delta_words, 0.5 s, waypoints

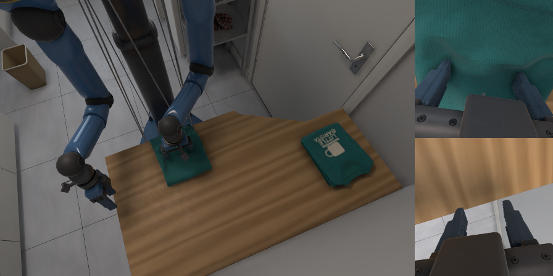R -386 896 190, 23 93 -27, 35 -34 -87, 55. L -160 963 400, 0 100 0, 94 0 34, 94. Base. Camera 987, -4 90 43, 100 4 0

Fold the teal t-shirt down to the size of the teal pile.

R right 0 tipaway 0 L left 9 down 2 away 27 tipaway 0 open 1 B500500500
